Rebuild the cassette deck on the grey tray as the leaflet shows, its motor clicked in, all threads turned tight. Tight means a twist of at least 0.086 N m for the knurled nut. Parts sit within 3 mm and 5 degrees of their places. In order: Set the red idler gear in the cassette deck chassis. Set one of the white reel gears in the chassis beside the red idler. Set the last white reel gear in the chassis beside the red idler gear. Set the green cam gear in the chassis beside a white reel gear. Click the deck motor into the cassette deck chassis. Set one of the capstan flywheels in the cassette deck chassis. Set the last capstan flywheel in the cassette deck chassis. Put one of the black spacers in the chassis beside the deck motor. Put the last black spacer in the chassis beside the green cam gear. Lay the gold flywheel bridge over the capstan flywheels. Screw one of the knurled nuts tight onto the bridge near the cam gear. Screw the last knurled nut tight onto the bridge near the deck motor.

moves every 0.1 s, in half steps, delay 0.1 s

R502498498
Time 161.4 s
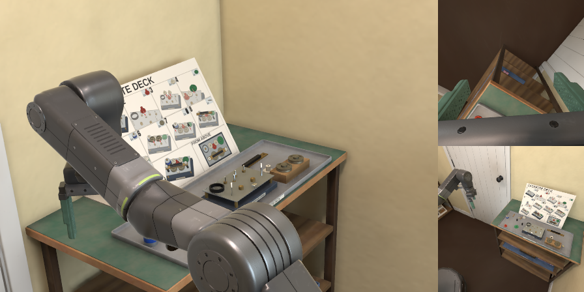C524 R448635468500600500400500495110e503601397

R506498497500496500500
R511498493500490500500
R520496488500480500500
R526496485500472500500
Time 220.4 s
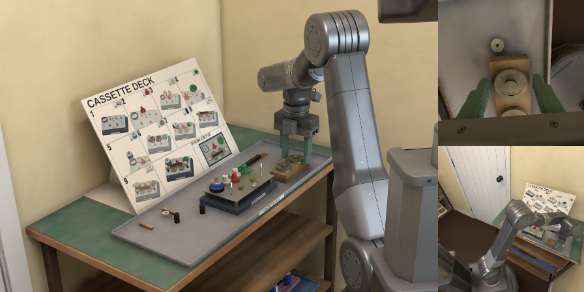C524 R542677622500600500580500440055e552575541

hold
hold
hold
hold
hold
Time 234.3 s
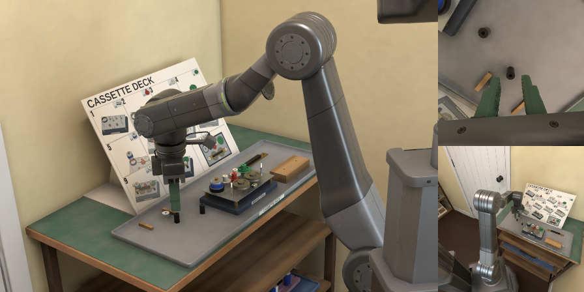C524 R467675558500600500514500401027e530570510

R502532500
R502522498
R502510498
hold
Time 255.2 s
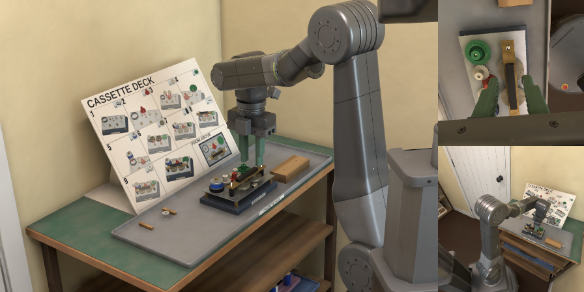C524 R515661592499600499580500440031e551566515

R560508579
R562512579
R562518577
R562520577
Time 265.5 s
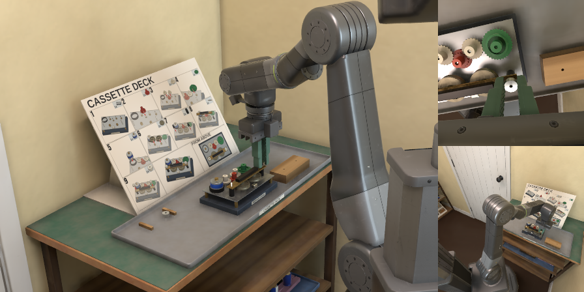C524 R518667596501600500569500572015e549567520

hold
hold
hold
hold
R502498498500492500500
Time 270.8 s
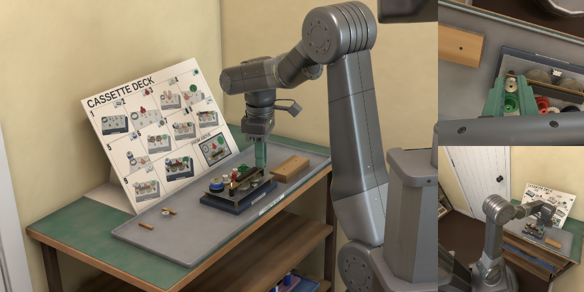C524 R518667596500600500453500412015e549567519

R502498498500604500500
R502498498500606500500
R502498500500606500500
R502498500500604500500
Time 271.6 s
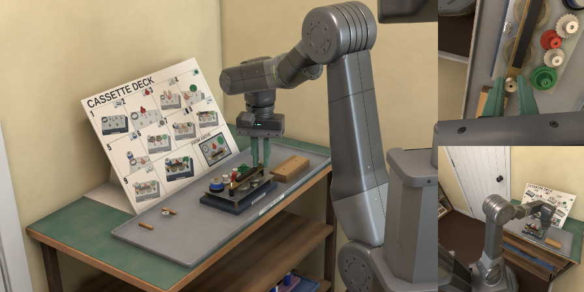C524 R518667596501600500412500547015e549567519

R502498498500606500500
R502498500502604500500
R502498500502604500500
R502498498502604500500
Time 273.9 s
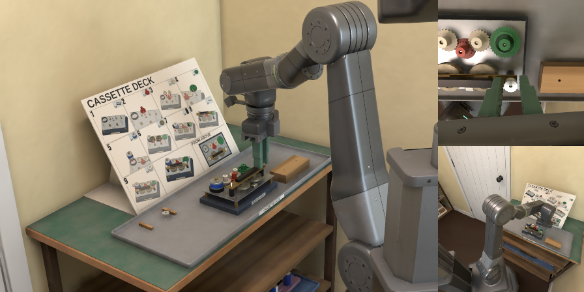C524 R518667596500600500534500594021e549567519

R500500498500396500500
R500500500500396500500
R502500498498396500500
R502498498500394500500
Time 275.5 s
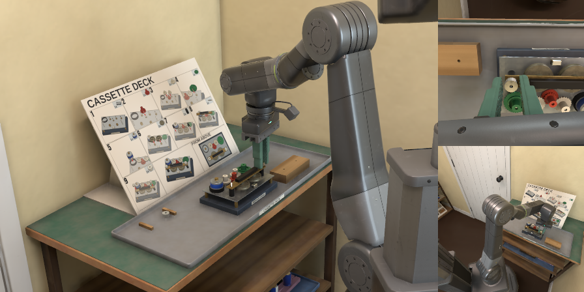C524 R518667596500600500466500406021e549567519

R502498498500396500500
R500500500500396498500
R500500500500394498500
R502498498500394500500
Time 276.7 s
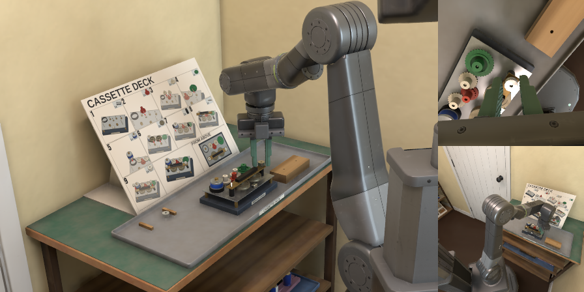C524 R518667596500600500600500502021e549567519

hold
hold
hold
hold
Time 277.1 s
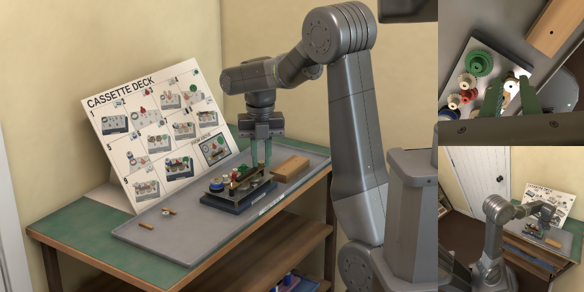C524 R518667596500600500600500502015e549567519

hold
R502498498500508500500
R502498498500544500500
R502498498500582500500
R500498498500600500500
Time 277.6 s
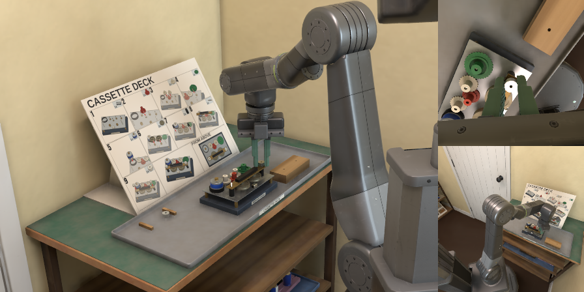C524 R518667596500600500598500480015e549567519

R500498498500604500500
R500498498500606500500
R500498498502606500500
R500498498502604500500
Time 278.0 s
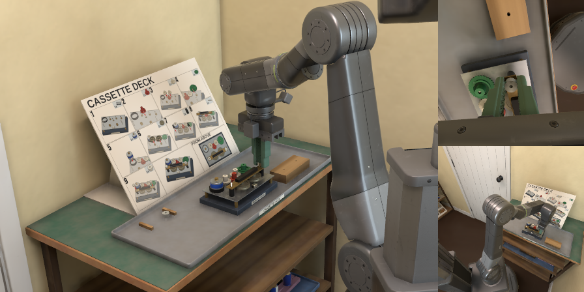C524 R518667596501600500555500417015e549567519

R500498498500604502500
R500498498500604502500
R500498498500604500500
R500498500500604500500
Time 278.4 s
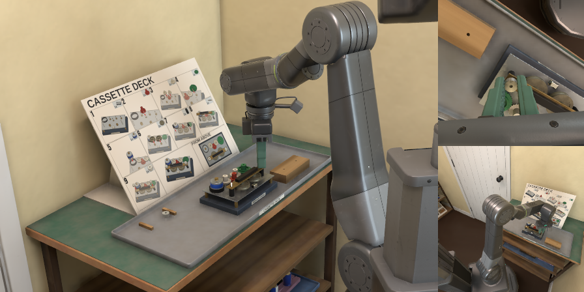C524 R518667596500600500481500402015e549567519

R500498500500606500500
R500498500502606500500
R500498500502604500500
R500498500502604500500
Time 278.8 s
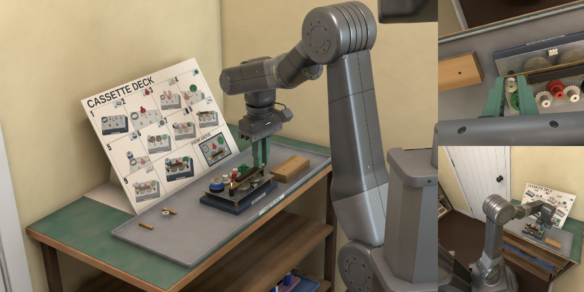C524 R518667596501600500417501445015e549567520

R500498500502604500500
R502498500502604502500
R502498500500606502500
R502498500500606500500
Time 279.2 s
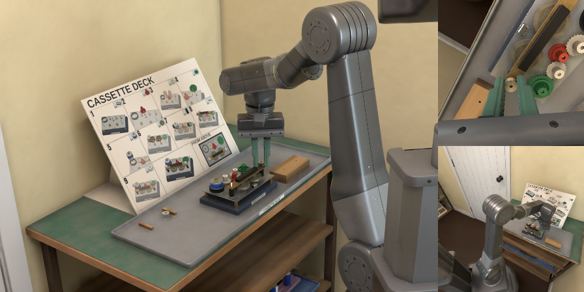C524 R518667596500600500402500519015e549567520

R502498500502604500500
R502498500502604500500
R502498500500604500500
R502498500500604500500
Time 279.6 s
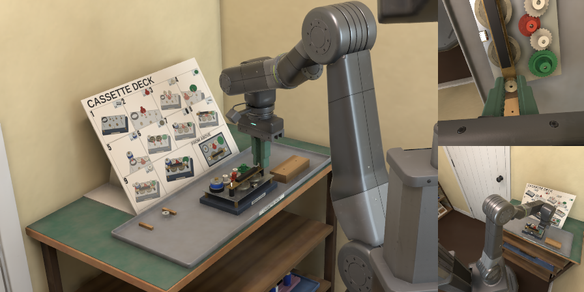C524 R518667596500600500444500583015e549567520

R502498500502606500500
R502498498502606500500
R502498498502604500500
R502498498502604500500
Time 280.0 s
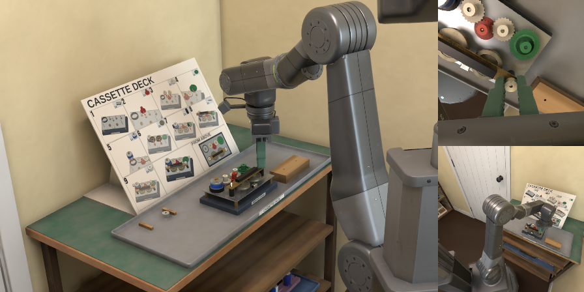C524 R518668596500600500520500598015e549567520

R502498498500598500500
R502498498500562500500
hold
hold
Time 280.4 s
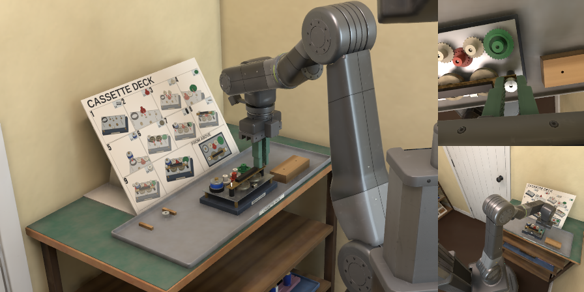C524 R518668596500600500569500572015e549567520

hold
R502498498500500500510
R502498498500500500506
hold
hold
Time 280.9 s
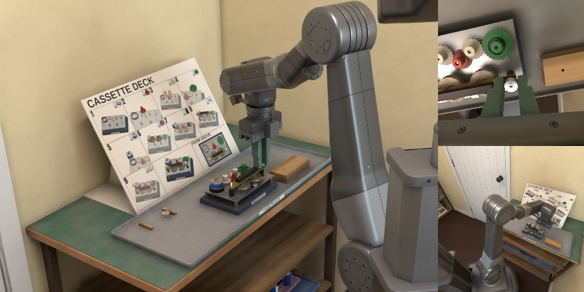C524 R518667596500600500569500572025e549567519

hold
R500500500
R500500500500476500500
R500500498500436500500
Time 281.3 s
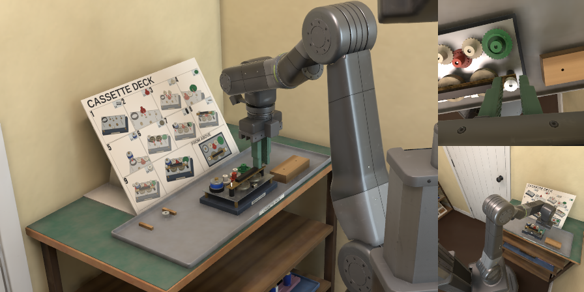C524 R518668596500600500568500574021e549567520

R502498498500406500500
R502498498500396500500
R502498500500396500500
R500498500500396500500
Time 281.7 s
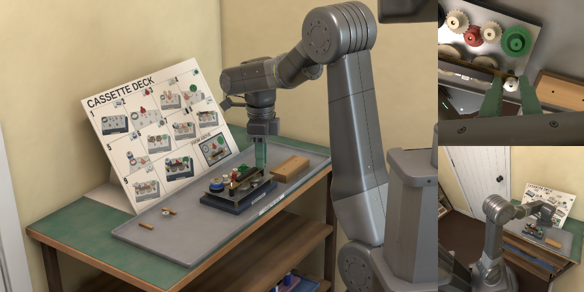C524 R518668596500600500505500600021e549567519

R500500498500396500500
R500500498500394500500
R502498498500394500500
R502498500500396500500
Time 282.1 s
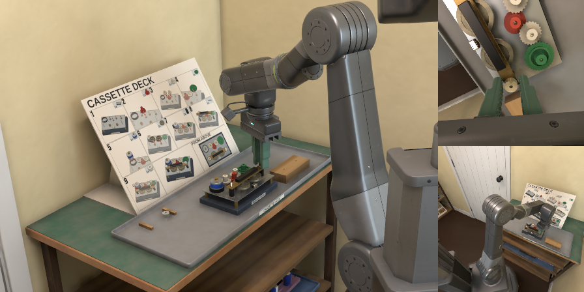C524 R518668596500600500433500574021e549567519

R502500498500396500500
R500500498498396500500
R500498498498396498500
R502498500500396500500
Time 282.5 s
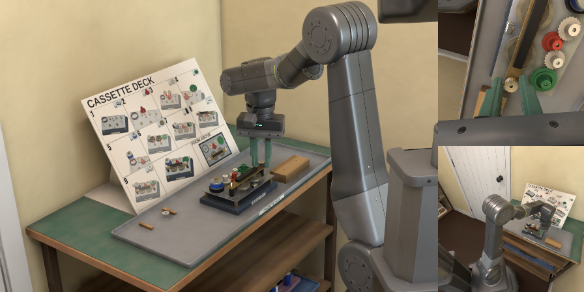C524 R518668596500600500400500506021e549567520

R502498500500394500500
R502498498500394500500
R500500498500396500500
R500500498500396500500
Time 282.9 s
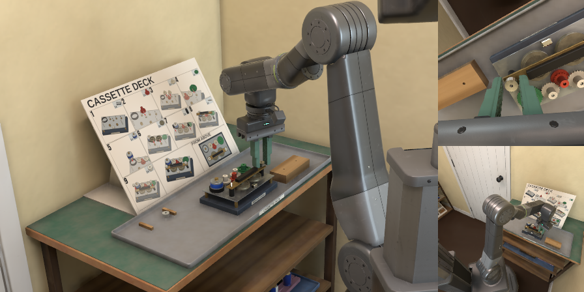C524 R518667596500600500426500433021e549567519

R500500500500396500500
R502498500500396500500
R502498498500396500500
R502498498500396500500
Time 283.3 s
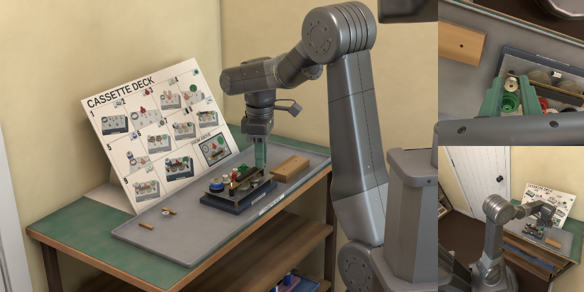C524 R518668596500600500494500400021e549567520

R500498498500394500500
R500498498500394500500
R500500498500396500500
R502500500500396500500
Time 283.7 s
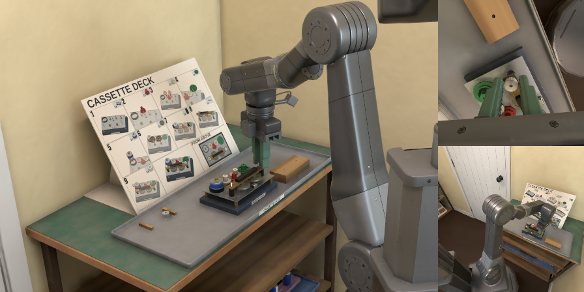C524 R518667596500600500567500426021e549567519

R502500500500396500500
R502498498500396500500
R500498498500418500500
R500498498500460500500
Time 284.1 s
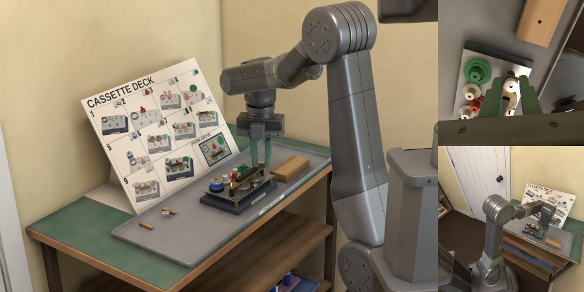C524 R518667596500600500600500492021e549567520

hold
hold
R502500500500500500488
hold
hold
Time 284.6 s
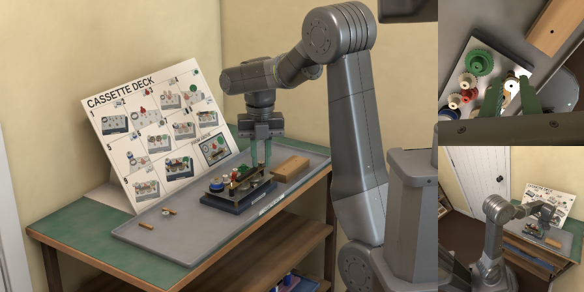C524 R518668596501600500600499503021e549567520

hold
hold
hold
R502498498500524500494
R502498498502566500500
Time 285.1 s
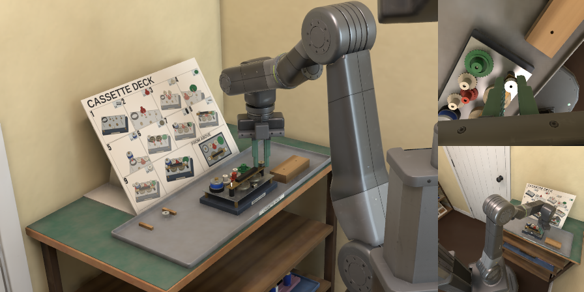C524 R518668596500600500600500500015e549567520

R502498498502594500500
R500498498500604500500
R500498498500604500500
R500498498500604500500
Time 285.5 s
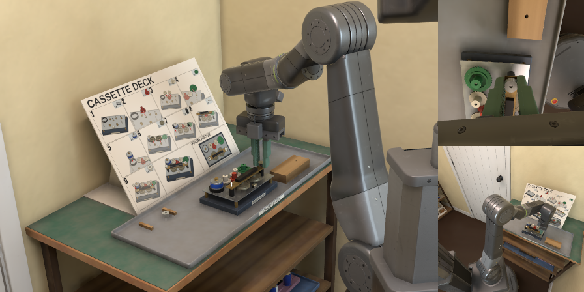C524 R518668596501600500577500436015e549567520

R500498498500604500500
R500498498502604500500
R500498498502606500500
R500498498502606502500
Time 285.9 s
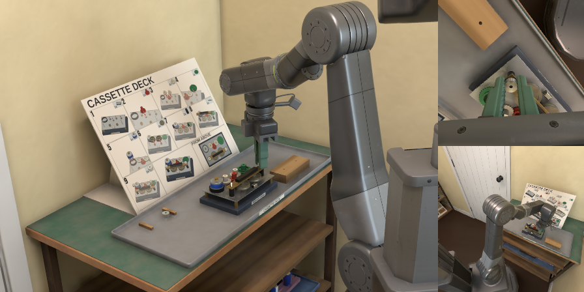C524 R518668596501600500510500401015e549567520

R500498500500604502500
R500498500500604500500
R500498500500604500500
R500498500502604500500
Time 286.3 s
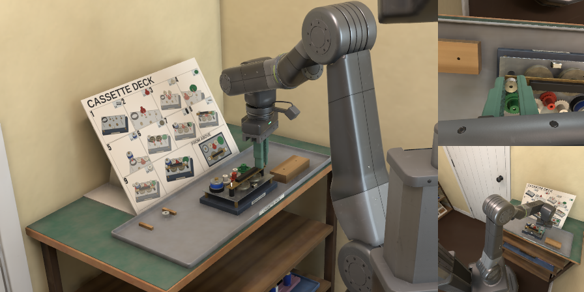C524 R518668596501600500437500423015e549567520

R500498500502606500500
R500498500502606500500
R500498500502604500500
R500498500502604500500
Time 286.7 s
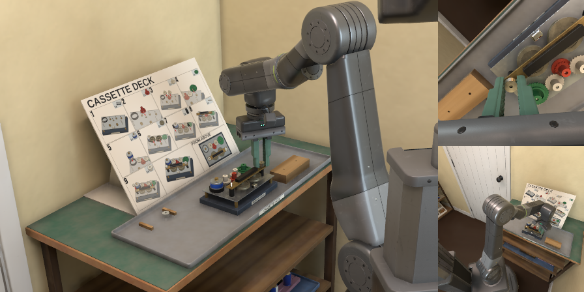C524 R518668596501600500400501490015e549567520

R502498500502604502500
R502498500502604502500
R502498500502606500500
R502498500500606500500
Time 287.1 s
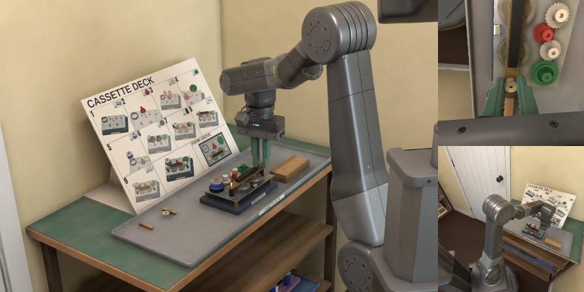C524 R518668596500600500423500563015e549567520

R502498500500604500500
R502498500502604500500
R502498500502604500500
R502498498502604500500
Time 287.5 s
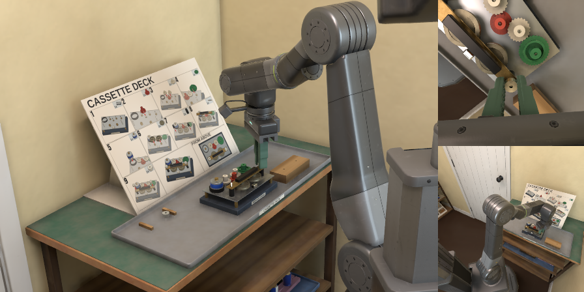C524 R518668596500600500490500599015e549567520

R502498498500606500500
R502498498500606500500
R502498498500582500500
R502498498500538500500
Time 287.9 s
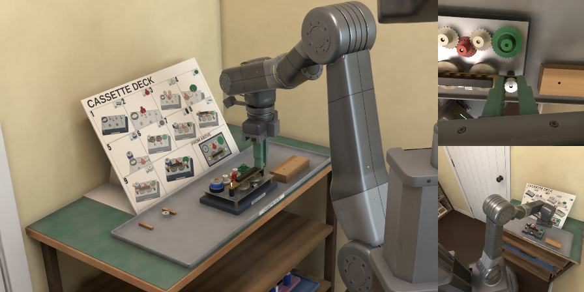C524 R518668596500600500562500578015e549567520

R502498498500510500500
hold
hold
R502498498500498500510
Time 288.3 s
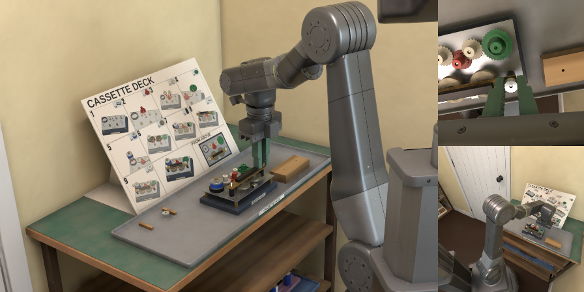C524 R518668596500600500569500572015e549567520

R502498498500498500506
hold
hold
hold
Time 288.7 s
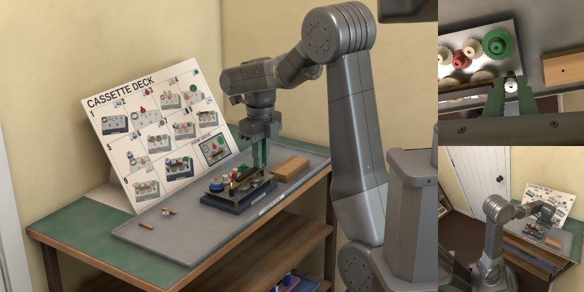C524 R518668596500600500569500573021e549567520

hold
R500498500500478500500
R500498500500436500500
R500500498500406500500
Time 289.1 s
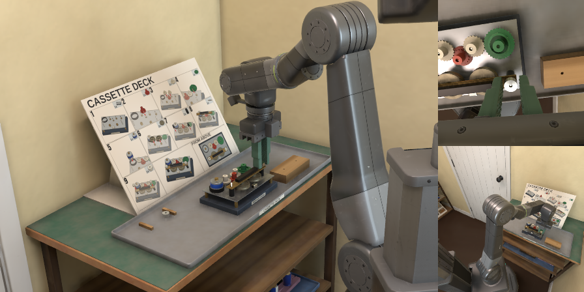C524 R518668596500600500552500586021e549567520

R502500498500396500500
R502498498500396500500
R502498498500396500500
R500498498500394500500
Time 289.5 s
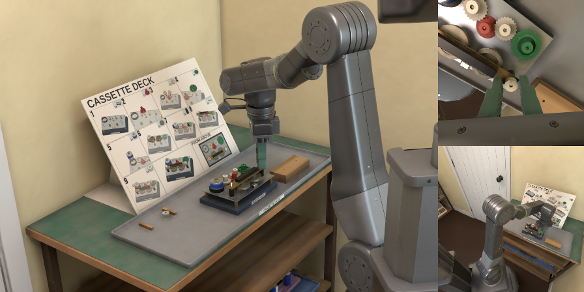C524 R518668596501600500477500597021e549567519

R500500500500394500500
R502500500500396500500
R502500498500396500500
R502498498498396500500
